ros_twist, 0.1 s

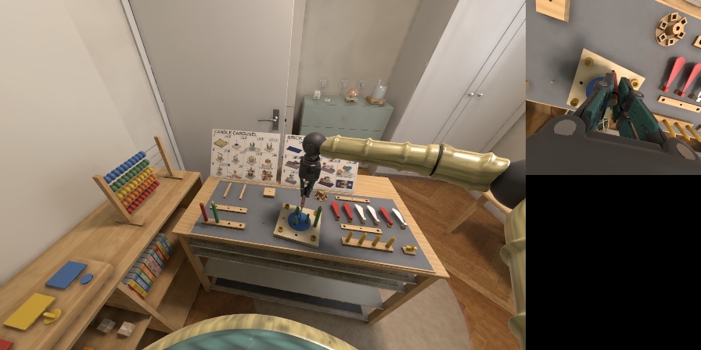R 737 5 168, 0 0 -100, 12 -99 0, 11. Base. Camera 133 24 700, 76 22 -61, 28 -96 0

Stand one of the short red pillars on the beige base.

twist: {linear: {x: -0.001, y: 0.002, z: -0.039}, angular: {x: 0.00, y: 0.00, z: 0.00}}
gripper: {position: 0.007}
cmd_vel: {linear: {x: 0.000, y: 0.000}, angular: {z: 0.00}}
